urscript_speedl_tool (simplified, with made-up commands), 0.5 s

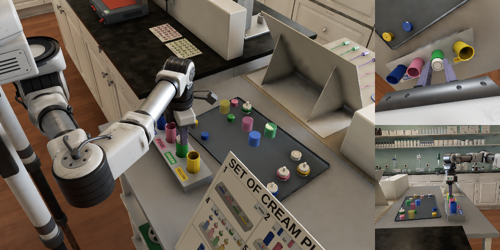R -36 691 710, -1 100 0, 32 0 -95, 28. Base. Camera 1654, -2 67 74, 100 3 0

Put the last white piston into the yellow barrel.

speedl(in_tool([0.000, 0.000, 0.000, 0.00, 0.00, 0.00]), a=5)
rq_move(155)
set_base([0.000, 0.000, 0.000])
